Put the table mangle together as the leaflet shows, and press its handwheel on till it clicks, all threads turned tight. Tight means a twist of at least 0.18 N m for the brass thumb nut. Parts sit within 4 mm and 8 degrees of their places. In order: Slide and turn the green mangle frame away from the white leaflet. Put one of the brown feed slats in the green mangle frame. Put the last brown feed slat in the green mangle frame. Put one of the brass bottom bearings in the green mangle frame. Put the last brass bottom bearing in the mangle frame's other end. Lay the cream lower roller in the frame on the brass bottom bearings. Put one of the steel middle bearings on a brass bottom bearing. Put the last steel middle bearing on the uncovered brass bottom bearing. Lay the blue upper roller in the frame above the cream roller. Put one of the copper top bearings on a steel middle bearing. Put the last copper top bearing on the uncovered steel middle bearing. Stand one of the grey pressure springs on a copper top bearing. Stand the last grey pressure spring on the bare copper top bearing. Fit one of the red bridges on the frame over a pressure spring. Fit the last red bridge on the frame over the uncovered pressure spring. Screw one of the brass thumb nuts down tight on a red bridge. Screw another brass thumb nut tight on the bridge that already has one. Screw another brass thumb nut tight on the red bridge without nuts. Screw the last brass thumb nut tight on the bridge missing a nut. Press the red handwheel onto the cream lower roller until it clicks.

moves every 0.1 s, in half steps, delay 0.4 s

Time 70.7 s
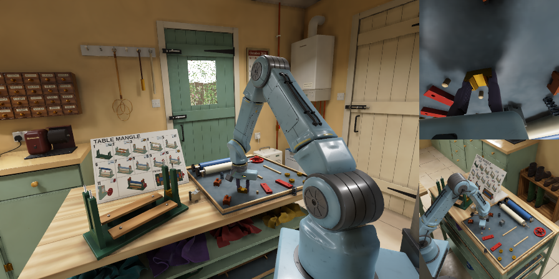C512 R526606449500600500407500538029e547485412

R500500500500500500510
R500500500500500500508
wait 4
R498488501
R496472501
R498452501
R500440500500498500500
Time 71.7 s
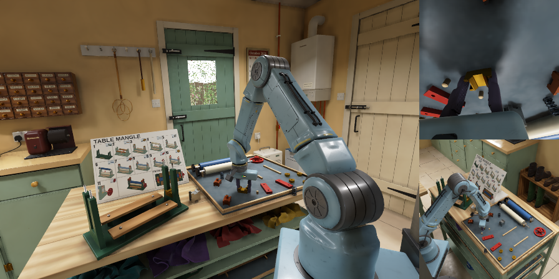C512 R526606449500600500407500538037e547485412

R499448498497486495500
R498466499493472489500
R495474497490456484500
R497476495486446479500
R495476495482440478500
